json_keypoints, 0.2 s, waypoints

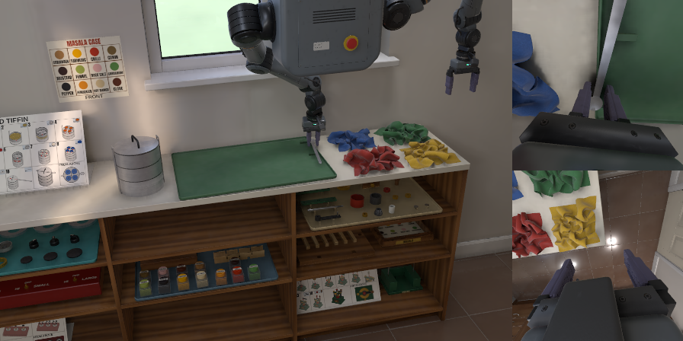R 166 -627 1125, 0 0 -100, 0 -100 0, 94. L 416 -101 865, 17 -2 -98, 15 99 1, 26. Base. Camera -1623 566 1822, 87 -17 -45, -22 -98 -4
{"right": {"points": [166.4, -626.6, 1245.4, 166.4, -569.6, 1125.4, 166.4, -683.6, 1125.4]}, "left": {"points": [395.4, -99.3, 983.0, 419.7, -78.7, 865.1, 412.9, -124.2, 864.7]}, "base": [0.0, 0.0, 0.000]}

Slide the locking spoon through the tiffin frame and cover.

{"right": {"points": [166.5, -627.5, 1246.3, 166.5, -570.4, 1126.3, 166.5, -684.4, 1126.3]}, "left": {"points": [396.5, -98.0, 979.0, 418.2, -91.3, 860.7, 415.3, -111.1, 860.8]}, "base": [0.2, -0.2, 0.000]}
